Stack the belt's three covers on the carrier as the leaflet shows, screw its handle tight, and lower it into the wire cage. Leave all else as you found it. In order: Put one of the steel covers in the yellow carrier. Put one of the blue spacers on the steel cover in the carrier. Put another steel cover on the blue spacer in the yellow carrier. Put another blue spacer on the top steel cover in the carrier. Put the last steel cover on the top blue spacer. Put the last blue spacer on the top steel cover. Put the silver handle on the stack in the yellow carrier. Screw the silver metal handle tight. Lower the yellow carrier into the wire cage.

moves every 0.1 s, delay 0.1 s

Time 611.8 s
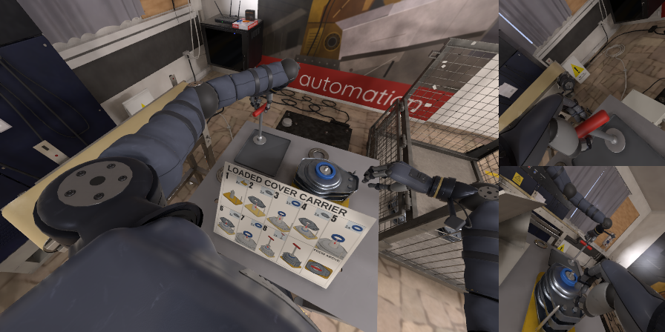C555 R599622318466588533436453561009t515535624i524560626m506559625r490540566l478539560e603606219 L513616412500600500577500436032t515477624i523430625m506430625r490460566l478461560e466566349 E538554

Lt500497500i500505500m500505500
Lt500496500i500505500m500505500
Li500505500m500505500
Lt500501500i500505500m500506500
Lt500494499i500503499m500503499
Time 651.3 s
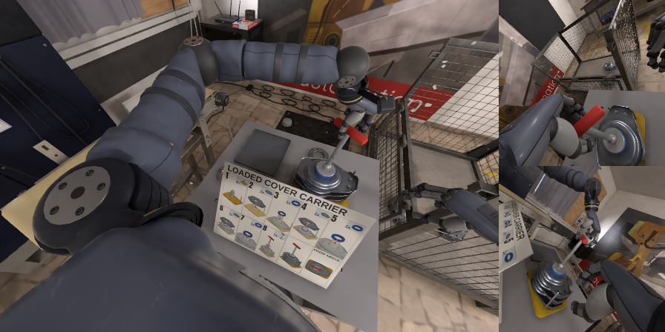C555 R606602288484588545471453583030t515524625i524569625m506569625r490540566l479539560e605604178 L574589342500600500407500464039t515479624i523426625m506426625r490460565l479461559e472542349 E538554

R515476465500511500500 L499501500500492500500t501485497i499508499m500509498r500500499l500499498
R513479469499510500500 Lt500498500i500503500m500503500r500500501l500499500
R511483474499508500500 Lt500492498i500505499m500504499r500500499l500500499
R508488481500506500500 Lt501481494i499510498m500510497r500499498l501500498
R506493488500504500500 Lt504466485i498518494m499518493r500500497
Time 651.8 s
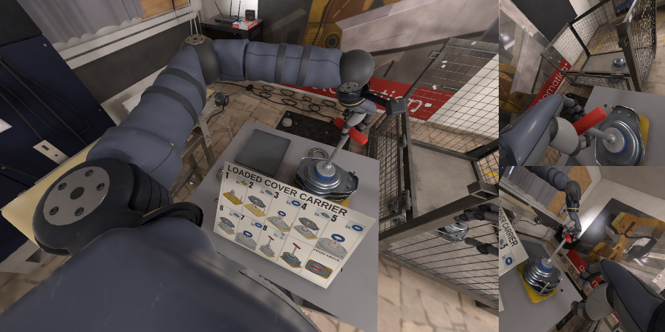C555 R613590270493588547487453587030t515524625i524569625m506569625r490540566l479539560e603596160 L574589342501600500412500453026t516472623i523431625m506431625r490460565l478461559e473542349 E538554

R503497495 Lt504466483i498516494m499516493r500500497l501499497
Lt504467483i499514495m500513495r500500497
Lr500500497l500500498
Lt504467483m500513495r500500497l500500498
R501500500 Lt503466482l500500498
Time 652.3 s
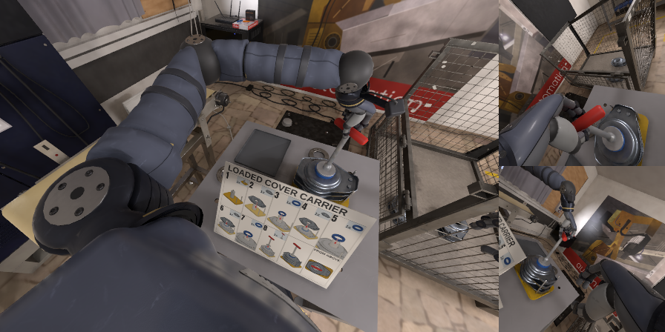C555 R615588267495588547490453588030t515524625i524569625m506569625r490540566l479539560e602595157 L573589342500600500412500453007t517464622i523442623m507441622r490460561l479460555e473542349 E538554

L503499500r500499497l500499498
L503495500500500500500l500499498
L503489500
L503483500m498514493r499499499l500499499
L503477500
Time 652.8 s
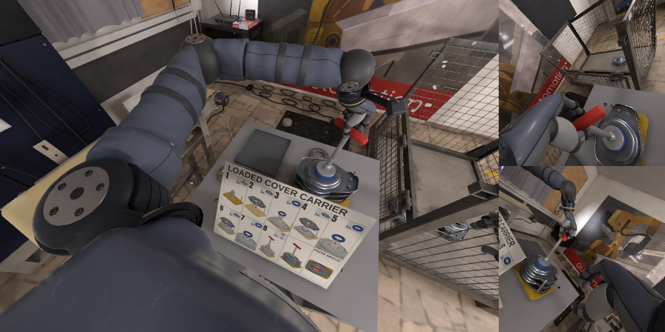C555 R615588266495588547490453588030t515524625i524569625m506569625r490540566l479539560e602595157 L573589342499600500412499453007t517463622i523442623m507441623r491459557l478459552e473541348 E538554

L501467498
L498457497501500498500i497515494r500498499
R497498496 L495438496e497475497
L493435496e497473496
L492436495e496473495
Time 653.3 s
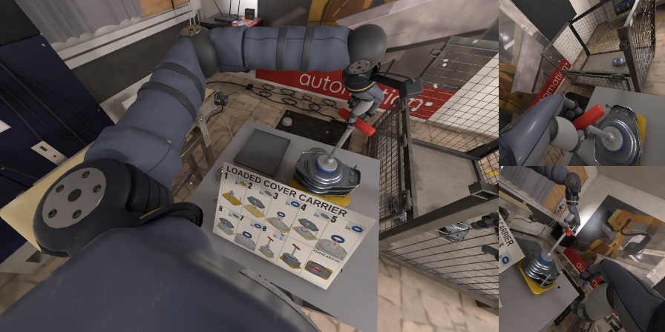C555 R614588266494588546490453588030t515524625i524569625m506569625r490540566l479539560e601595156 L572578341498600499412498453007t516462622i522439624m504440624r490457556l478458551e472537347 E538554

L490444494e495477495
L489444495e493478495
L487443495e492477494
L483443493e491477494
L481444492e489478494
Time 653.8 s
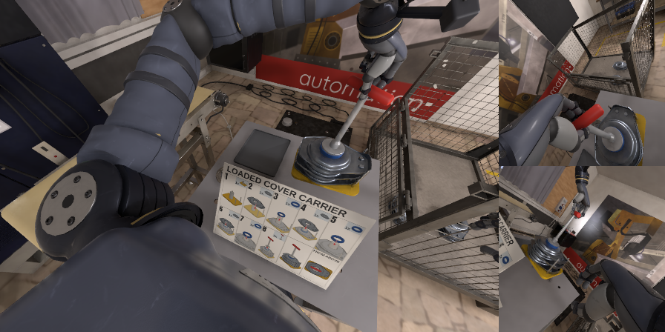C555 R614589266494588546490453588030t515524625i524569625m506569625r490540566l479539560e601595156 L568557340499600499412499453007t516461622i521439624m504440624r490457556l478458551e469526345 E538554

L480446493e488478493
L478448493e488480493
L478447493e488480492
L478447492e489481492
L477447491e490481491
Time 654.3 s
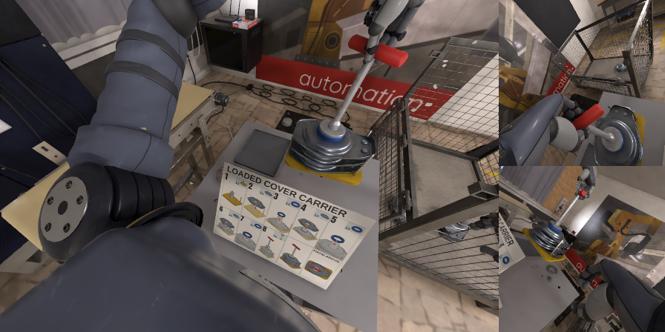C555 R615589266495588546490453588030t515524625i524569625m506569625r490540566l479539560e601595156 L557534339499600499412499453007t516461622i521439624m504440624r490457556l478458551e463517342 E538554

L478447491e491481490
L480450491e492483490
L482454492e494484490
L485461493e495487491
L488468493e496490493
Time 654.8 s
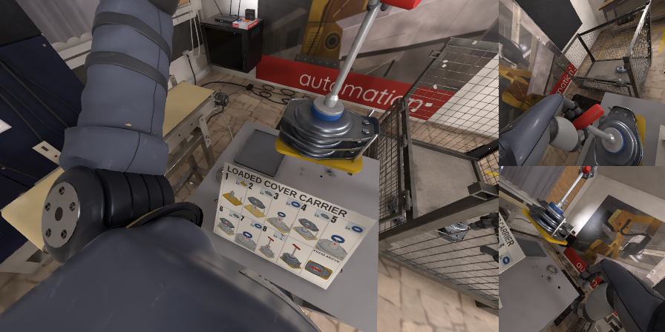C555 R615588266495588547490453588030t515524625i524569625m506569625r490540566l479539560e601595156 L548515337500600499412499453007t516461622i521439624m504440624r490457556l478458551e460509338 E538554

L493477494e497494495
Le498496497
L498488496
hold
hold
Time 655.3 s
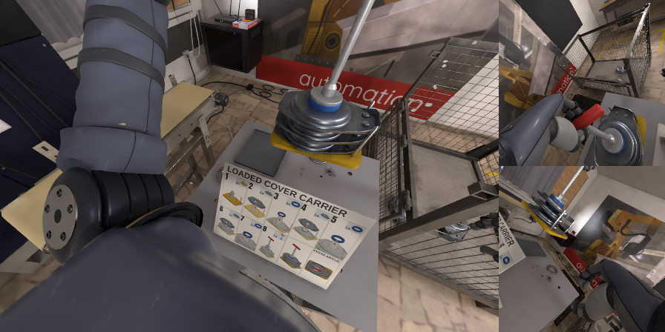C555 R615588266495588547490453588030t515524625i524569625m506569625r490540566l479539560e601595156 L544508336499600499412499453007t516461622i521439624m504440624r490457556l478458551e459507337 E538554

hold
hold
hold
hold
hold
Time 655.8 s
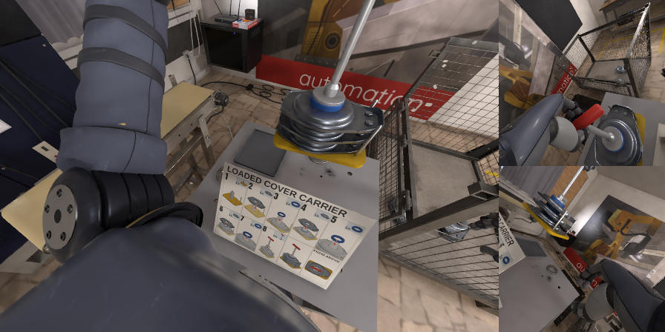C555 R615589266495588547490453588030t515524625i524569625m506569625r490540566l479539560e601595156 L544509336499600499412499453007t516461622i521439624m504440624r490457556l478458551e459507337 E538554

hold
hold
hold
hold
hold
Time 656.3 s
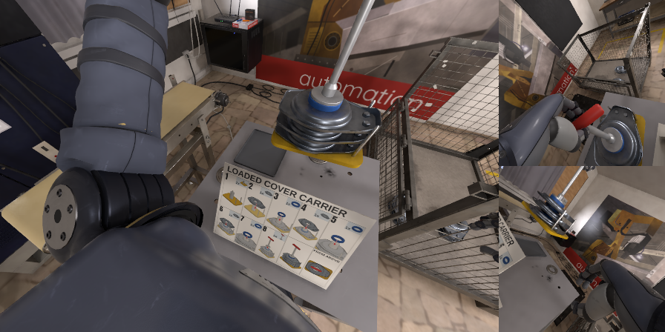C555 R615589266495588547490453588030t515524625i524569625m506569625r490540566l479539560e601595156 L544509336499600499412499453007t516461622i521439624m504440624r490457556l478458551e459507337 E538554

hold
hold
hold
hold
hold
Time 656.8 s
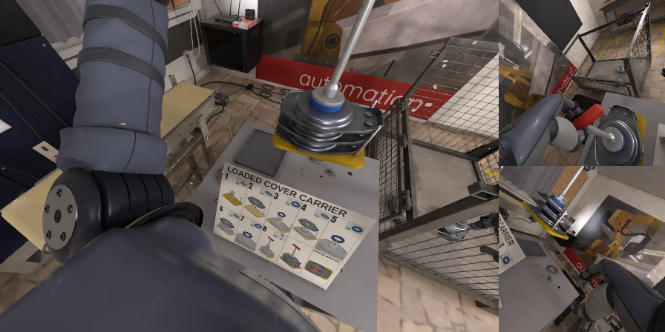C555 R615589266495588547490453588030t515524625i524569625m506569625r490540566l479539560e601595156 L544509336499600499412499453007t516461622i521439624m504440624r490457556l478458551e459507337 E538554

hold
hold
hold
hold
hold
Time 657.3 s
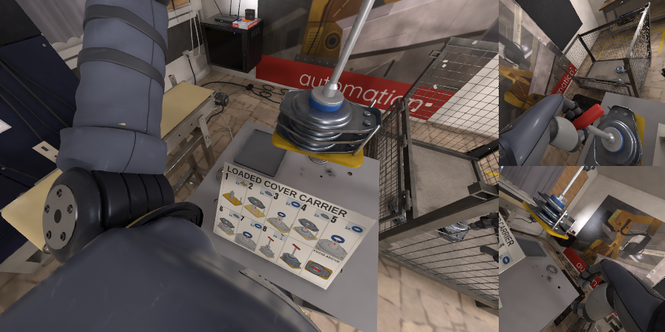C555 R615589266495588546490453588030t515524625i524569625m506569625r490540566l479539560e601595156 L544509336499600499412499453007t516461622i521439624m504440624r490457556l478458551e459507337 E538554

hold
B497500497
B489500490
B479500480
L497486492 B468501470
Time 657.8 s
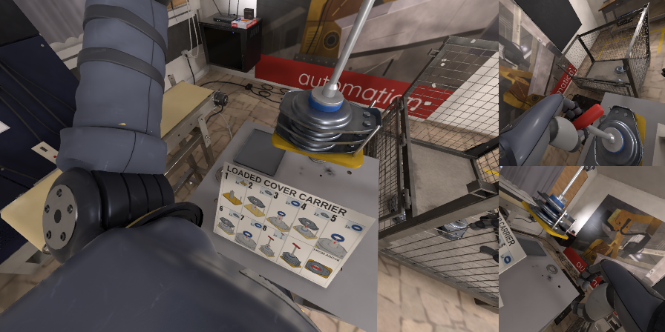C555 R614589266495588546490453588030t515524625i524569625m506569625r490540566l479539560e600595154 L544509336499600499412499453007t516461622i521439624m504440624r490457556l478458551e459507336 E538554

R497497493 B458502460
R498497493 B449502453
L497486490 B443503449
B438503443
R498498495 L497487492 B434504440
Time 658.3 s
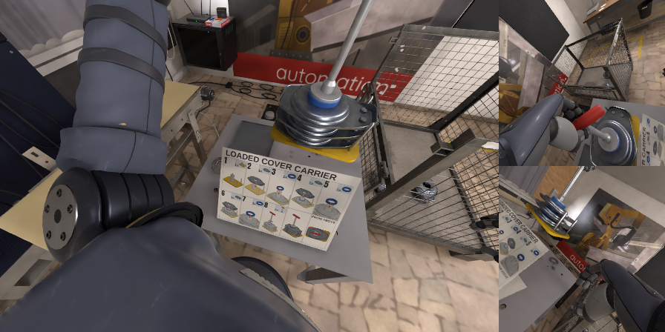C555 R615589266494588546490453588030t515524625i524569625m506569625r490540566l479539560e601595156 L545509336499600500412499453007t516462622i521439624m504440623r490457556l478458551e459507337 E538554

L497487494 B432504438
B432504439
R497498498 L496487497501500499500 B435503441
B439503444
L496489500 B444503448
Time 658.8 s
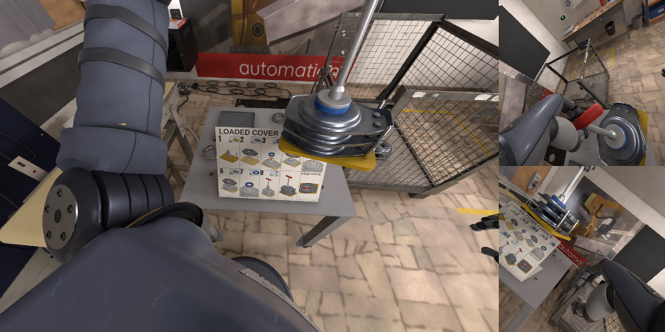C555 R615589266495588547490453588030t515524625i524569625m506569625r490540566l479539560e601596157 L545508336499600500412499453007t517461622i522439624m504440624r490457556l478458551e459507338 E538554

B451502455
R499499499 B460502464
B469501472
L499489500 B480501482
R499500501 L498489500 B491501492
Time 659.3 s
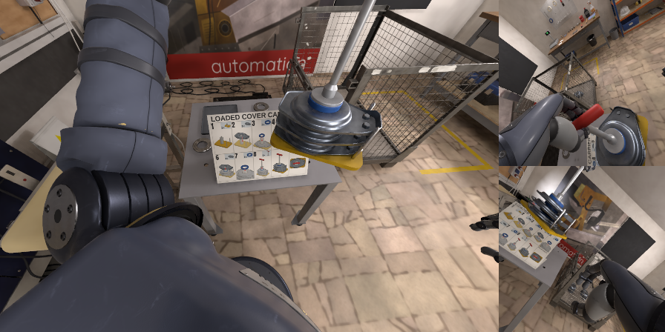C555 R615588266495588547490453588030t515524625i524569625m506569625r490540566l479539560e600596155 L545508336499600500412499453007t516461622i522438624m504440624r490457556l478458551e460507337 E538554

B499500495
B505500490
B509500479
B512500469
R500499496 L501488495 B514500460
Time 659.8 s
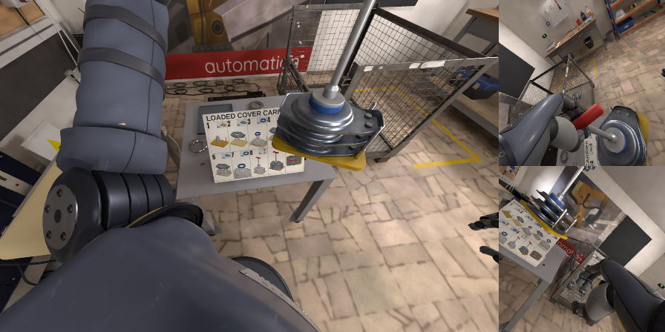C555 R615588266495588547490453588030t515524625i524569625m506569625r490540566l479539560e601595155 L544508336499600499412499453007t517461622i522438625m504440624r490457556l478458551e461507338 E538554

B518500453
B521499446
B524499439
R501500496 B526499432
B528498427
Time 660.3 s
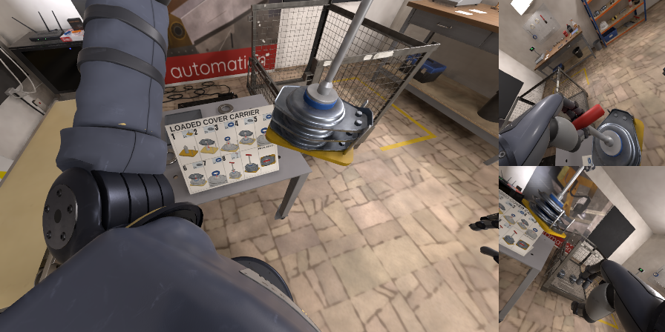C555 R615588266495588546490453588030t515524625i524569625m506569625r490540566l479539560e601595156 L544509336499600500412499453007t517461622i522438625m504440624r490457556l478458551e460507337 E538554

B530498422
L498488495 B531498420
B532497417
R498498497 B533497415
B534497416
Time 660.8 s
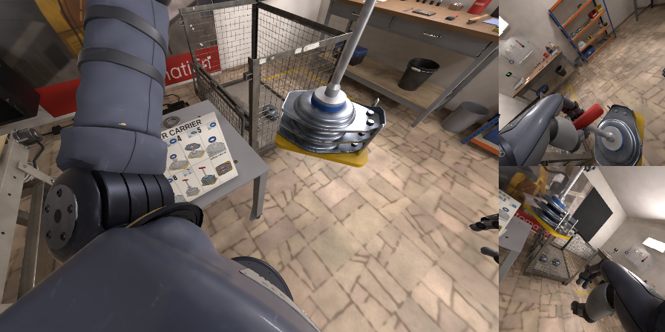C555 R615589266495588546490453588030t515524625i524569625m506569625r490540566l479539560e600596153 L545509336500600500412500453007t517461622i521438624m504440624r490457556l478458551e464507339 E538554

L500487494 B533497417
B533497417
B532497420
B530497424
B528497429
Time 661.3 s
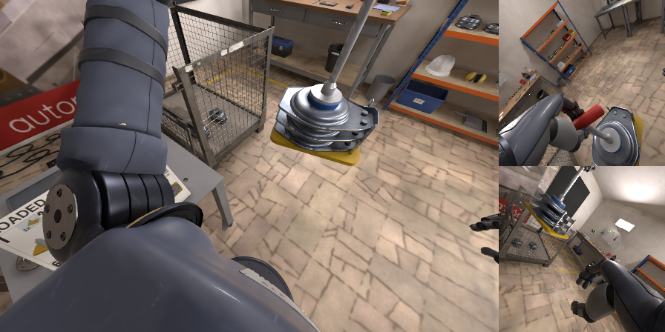C555 R615589266495588546490453588030t515524625i524569625m506569625r490540566l479539560e601596156 L545509336499600500412499453007t516461622i522438625m504440624r490457556l478458551e460507337 E538554

B527498436
B524498443
L494487496 B521498448
L494487496501500500500 B519498454
R498498497 B516499463
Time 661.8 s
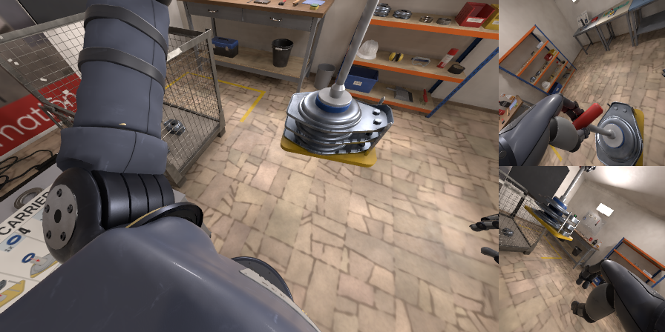C555 R615589266494588546490453588030t515524625i524569625m506569625r490540566l479539560e600595156 L545509336499600500412499453007t517461622i522438624m504440624r490457556l478458551e459507337 E538554

R498498498 B512499471
L496488496 B508499478
B505499486
R498498498 L496487495 B504499497
B511499511
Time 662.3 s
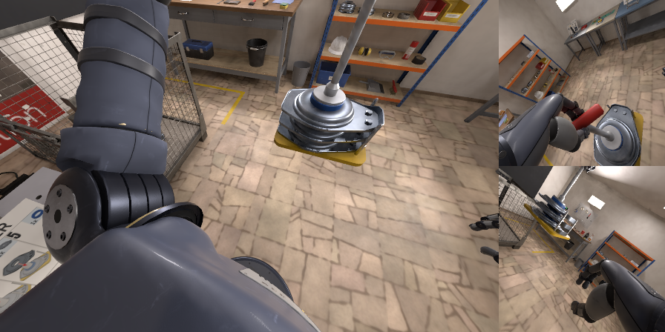C555 R615589266494588546490453588030t515524625i524569625m506569625r490540566l479539560e601595156 L545509336499600500412499453007t517461622i522438625m504440624r490457556l478458551e459507337 E538554

B524500530
R499499500 L497489500500499499500 B539501550
R499501504 L498491505 B549502563
L497491506 B554503568
B554503569
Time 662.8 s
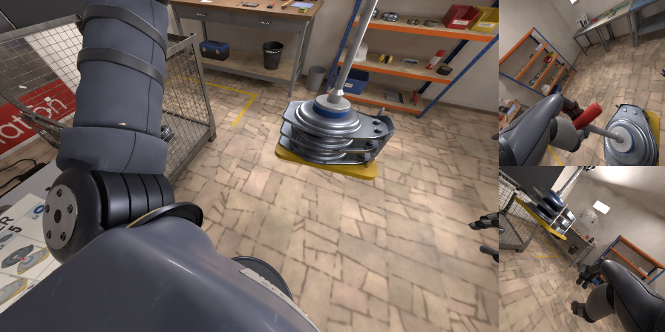C555 R615588267495588547490453587030t515524625i524569625m506569625r490540566l479539560e604596163 L544508336499600500412500453007t517461622i522438625m504439625r490457556l478458551e458507340 E538554

B549503562
B538502549
B524501532
R497496492 L496485487 B510501514
R496496488 L496484482501501499500 B502501503
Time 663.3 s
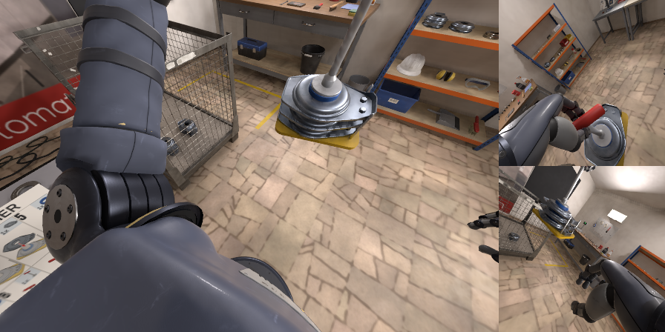C555 R614589266494589546490454588030t515524625i524569625m506569625r490540566l479539560e602595156 L544509337499600500412499452009t518462622i522437625m503439624r490457556l478458551e457507335 E538554

R495496487 B501501499
L495483484 B502501501
B503501503
B505501505
B507501506
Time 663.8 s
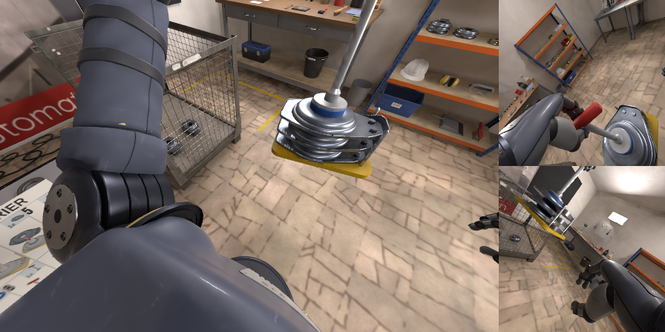C555 R615588267495588547490453588030t515524625i524569625m506569625r490540566l479539560e602596158 L544508336499600500412499453008t517459621i522436625m504438626r490457556l478458551e460507338 E538554

L498490501 B507501508
B507501509
B508501510
B509501510
L497487493 B509501510
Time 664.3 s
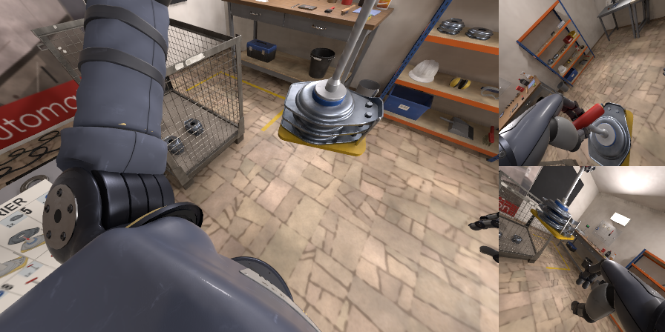C555 R614589266495588546490453588030t515524625i524569625m506569625r490540566l479539560e601595156 L545509337499600500412499453009t518461622i522436625m503439624r490457556l478458551e459507337 E538554

B510501510
B510501511
B510501511
B511501512
B511501512
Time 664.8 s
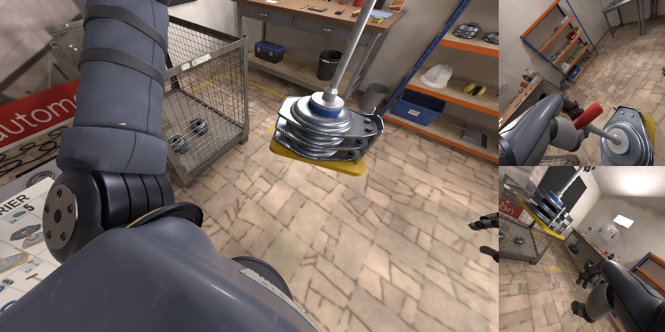C555 R615588266495588547490453588030t515524625i524569625m506569625r490540566l479539560e601595157 L544509336499600500412499453008t517460621i522436625m504438626r490457556l478458551e459507337 E538554

B511501512
R499499499 B511501512
B511501512
B510501511
B509501510
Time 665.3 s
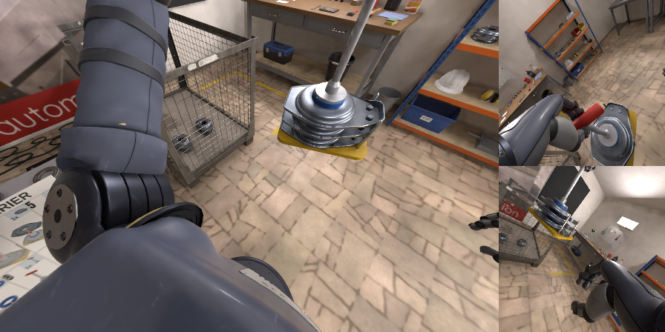C555 R615589266495588546490453588030t515524625i524569625m506569625r490540566l479539560e601595156 L544509336499600500412499453009t518461622i522436625m503439624r490457556l478458551e459507337 E538554

B509501510
B508501509
B507501509
B507501508
B507501508
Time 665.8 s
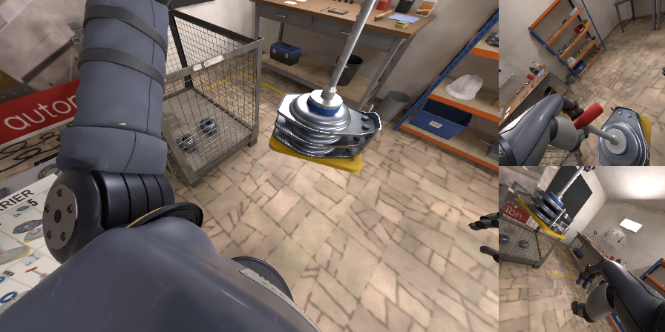C555 R615589266495588547490453588030t515524625i524569625m506569625r490540566l479539560e601595156 L544509336499600500412499453008t518460622i522436625m504438625r490457556l478458551e459507337 E538554

B506501506
B504501505
B503501504
B502501504
hold
